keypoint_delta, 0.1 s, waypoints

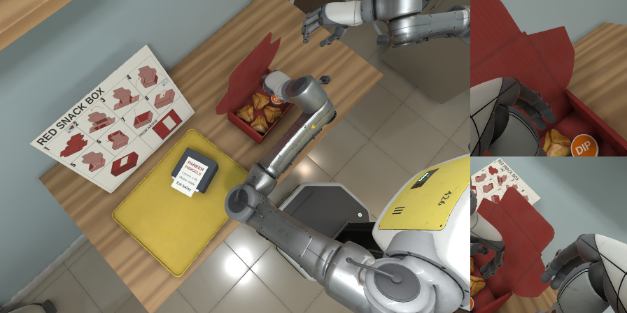R 244 685 546, -25 97 7, -94 -26 21, 38, tips 14 24 134, 25 77 135, 6 78 135, -12 79 131. L 145 824 445, 7 99 9, 64 3 -77, 50, tips 13 -17 134, 26 -84 135, 7 -84 135, -11 -44 71. Base. Camera 939, 0 97 25, 100 0 0

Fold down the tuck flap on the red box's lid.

R457450466484500506484487525t500500500i500501500m500500500r500500500 L444482419522493548529489526t501495500i500506500m500506500r500500500 B500500500
